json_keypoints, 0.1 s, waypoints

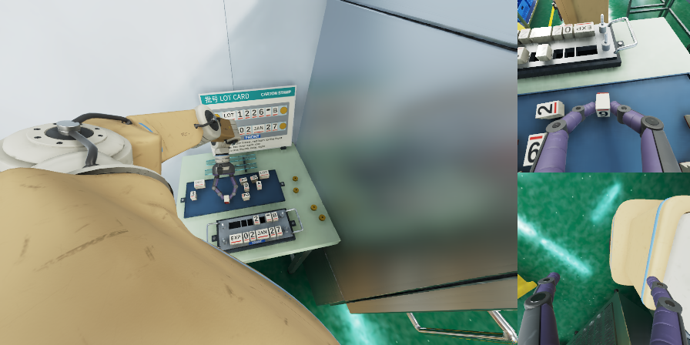R -3 -303 597, 0 0 -100, 0 100 0, 126, tips 0 -74 146, 0 74 147. L 263 427 884, -42 -48 -77, -75 66 0, 16, tips 0 15 146, 0 -17 146. Base. Head 43 50. Camera 70 54 1523, 46 44 -77, 68 -73 0
{"right": {"points": [-2.7, -303.1, 716.6, -2.9, -376.5, 596.7, -3.0, -230.4, 596.4], "thumb": [0.0, -74.5, 146.1], "index": [0.0, 73.7, 146.7]}, "left": {"points": [313.8, 484.1, 976.6, 249.9, 438.3, 884.2, 276.8, 414.7, 884.3], "thumb": [0.0, 15.5, 145.5], "index": [0.0, -16.9, 146.1]}, "base": [0.0, 0.0, 0.000], "head": [0.754, 0.880]}

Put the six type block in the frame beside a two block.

{"right": {"points": [-3.0, -303.5, 716.6, -3.1, -376.7, 596.7, -3.2, -230.6, 596.5], "thumb": [0.0, -74.4, 146.1], "index": [0.0, 73.6, 146.8]}, "left": {"points": [302.8, 473.1, 1001.2, 252.7, 433.0, 899.2, 268.2, 419.1, 899.2], "thumb": [0.0, 3.3, 140.9], "index": [0.0, 1.5, 138.4]}, "base": [0.3, 0.1, 0.000], "head": [0.746, 0.878]}
